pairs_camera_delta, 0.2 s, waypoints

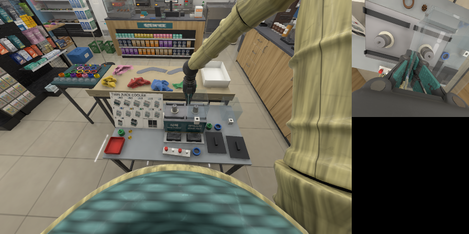R 86 -117 815, 3 64 77, 100 2 -5, 4. Base. Head 1 50. Camera 850, 0 -64 -77

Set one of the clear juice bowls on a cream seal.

position x=+0 y=+0 z=+0 rotation rx=+0.5 ry=+0.0 rz=+0.0 grip=+15
